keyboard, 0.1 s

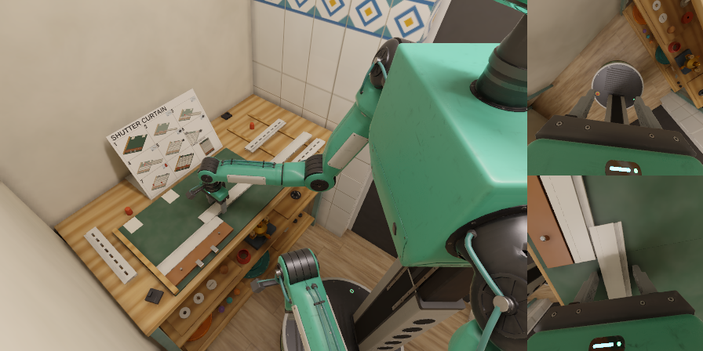R -183 949 674, 1 100 0, -76 1 65, 64. L 74 813 266, 0 100 0, 0 0 100, 74. Base. Camera 980, 0 75 66, 100 0 0

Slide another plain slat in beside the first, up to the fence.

R> d13 r3 w15 x4
